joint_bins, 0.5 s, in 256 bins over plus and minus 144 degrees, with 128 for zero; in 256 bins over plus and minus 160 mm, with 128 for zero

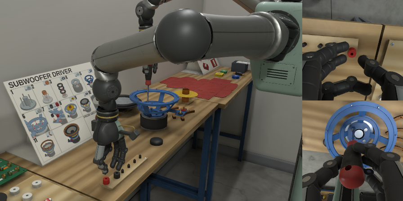R joints 126 -3 -126 79 -59 48 -110, 544 26 1110, -10 0 -100, 20 -98 -2, 27, tips 0 -23 145, 23 10 147, 0 22 146, -23 9 147. L joints 109 75 -126 106 -73 0 29, 431 466 922, -1 0 -100, 1 100 0, 18, tips 0 18 145, 23 -15 147, 0 -17 146, -23 20 108. Torso joints 785. Base. Camera -15 1076 1380, 43 -84 -32, -88 -47 3

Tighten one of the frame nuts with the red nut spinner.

124 132 134 129 123 123 152 26 128 126 129 128 123 126 128 131 130 128 127 127 128 128 128 128 128 128 128 36 128 128 128 128 128 128 128 128 128 128 128 128 128 128 128 128
